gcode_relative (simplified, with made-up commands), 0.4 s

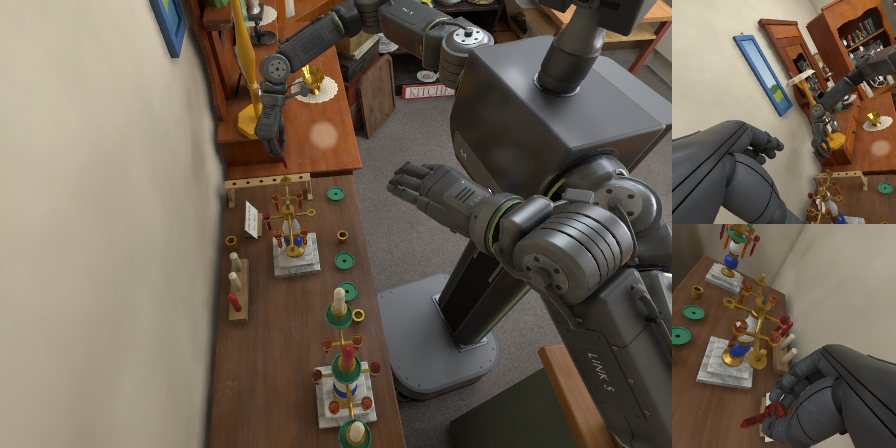R 457 -370 253, -11 3 -99, 61 79 -4, 14, tips 13 23 105, 20 49 105, 6 51 106, -9 35 47, -18 35 43. L 318 122 562, -2 -48 -88, -45 79 -42, 81, tips 13 10 103, 18 -89 104, 3 -90 105, -11 -90 102, -24 -88 86. Base. Camera 534 386 951, -17 -55 -81, -95 30 0

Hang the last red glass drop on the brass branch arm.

T1 G91 G1 X-14.0 Y74.5 Z56.4 A-0.7 B-1.7 C6.0 S0.4
T2 G91 G1 X-0.5 Y0.1 Z0.1
